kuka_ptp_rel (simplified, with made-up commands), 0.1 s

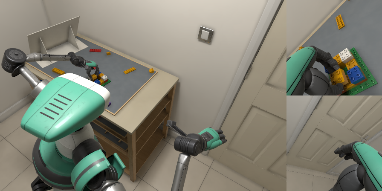R joints 136 92 -84 122 -96 79 -149, 469 -356 330, 27 0 -96, 96 1 27, 96, tips 15 -12 123, 21 106 124, 4 106 125, -13 107 122, -28 104 102. L joints 51 130 -61 121 101 -26 13, 377 529 90, 1 1 -100, -98 -21 -1, 26, tips 14 -25 124, 24 -66 126, 7 -67 125, -10 -43 56, -22 -42 51. Torso joints 174. Base. Camera 0 -565 1071, 41 55 -73, 82 -58 2

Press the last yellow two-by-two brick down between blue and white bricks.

L: GRIP(11.0)
